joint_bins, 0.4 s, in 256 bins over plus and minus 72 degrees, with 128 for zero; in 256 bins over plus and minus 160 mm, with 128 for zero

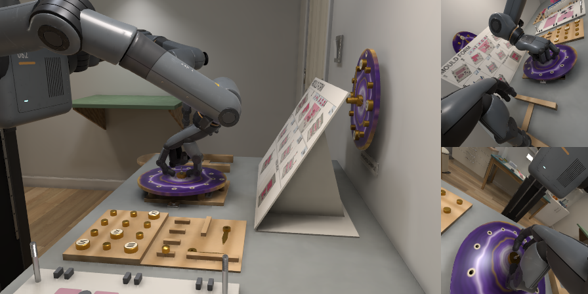R joints 98 33 -124 61 -26 86 34, 525 -72 28, 1 0 -100, -98 20 -1, 14, tips 17 25 107, 26 67 109, 6 44 66, -13 42 59. L joints 67 87 -70 115 -89 43 -173, 507 156 101, -1 0 -100, -80 60 0, 82, tips 17 3 124, 28 -96 124, 6 -96 125, -17 -96 121. Torso joints 626. Base. Camera 765 -876 313, -17 95 -25, 98 18 0

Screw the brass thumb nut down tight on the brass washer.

138 114 127 131 92 140 68 33 128 128 128 128 128 128 128 128 128 128 128 128 128 128 128 128 128 128 128 218 128 128 128 128 128 128 128 128 128 128 128 128 128 128 128 128
